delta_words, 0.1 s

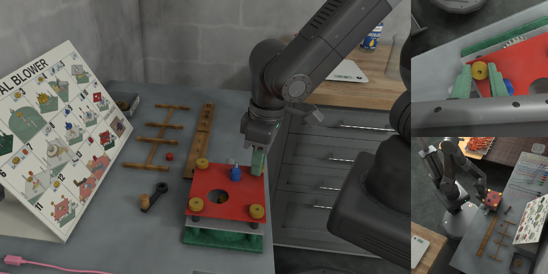R 126 411 513, 0 100 0, -40 0 -91, 24. Base. Camera 514, 2 55 83, 100 -3 0

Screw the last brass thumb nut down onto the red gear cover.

R left 1 cw 1 close 24 B500500500
